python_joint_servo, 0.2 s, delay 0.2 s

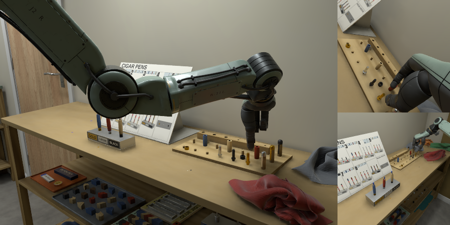R joints 12 30 69 37 -80 -64, 718 -2 86, 5 6 -100, 62 78 8, 8, tips 19 37 149, 21 76 150, 8 52 89, -13 48 79. Torso joints 766. Camera 134 -702 414, 41 88 -26, 90 -43 -4
arm.servo_j([0.217, 0.524, 1.205, 0.652, -1.401, -1.123])
arm.gripper.move(0.008)
arm.move_thumb(0.019, 0.037, 0.149)
arm.move_index(0.021, 0.076, 0.150)
arm.move_middle(0.008, 0.052, 0.089)
arm.move_ring(-0.013, 0.048, 0.079)
torso.move(0.766)

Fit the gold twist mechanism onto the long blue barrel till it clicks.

arm.servo_j([0.216, 0.509, 1.184, 0.661, -1.364, -1.149])
arm.move_thumb(0.019, 0.036, 0.149)
